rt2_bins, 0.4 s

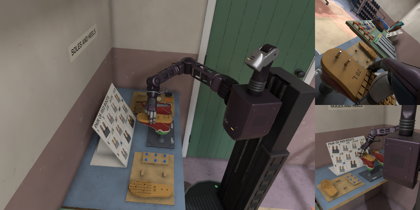R 445 -236 933, 1 0 -100, 26 97 0, 77, tips 13 -7 104, 20 81 105, 5 84 106, -8 34 48, -18 34 43. Base. Camera 669 707 1676, -21 -80 -56, -98 21 6

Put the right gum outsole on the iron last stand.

0 128 128 132 128 128 128 1 128 128 128 128 131 128 128 129 128 128 128 132 128 128 130 128 128 128
